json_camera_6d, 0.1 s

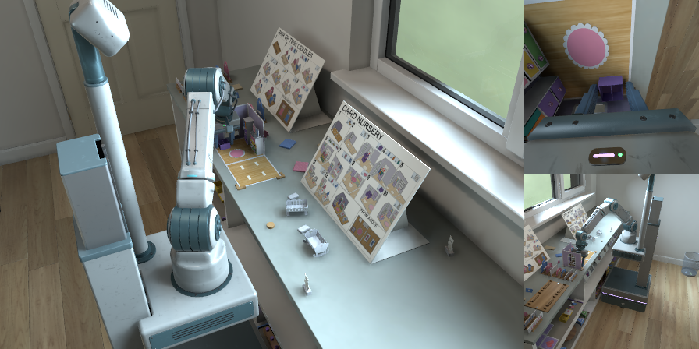R -142 -118 1878, -4 67 74, -92 25 -29, 47. Base. Camera 1710, -5 -82 -57
{"arm": {"position": [-0.142, -0.118, 1.878], "rotation": [0.378, 0.695, -0.612, -0.925, 0.252, -0.285], "gripper": 0.047}, "base": [0.000, 0.000, 0.000]}

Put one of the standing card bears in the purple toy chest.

{"arm": {"position": [-0.142, -0.120, 1.877], "rotation": [0.378, 0.695, -0.611, -0.925, 0.254, -0.284], "gripper": 0.052}, "base": [0.000, 0.000, 0.000]}
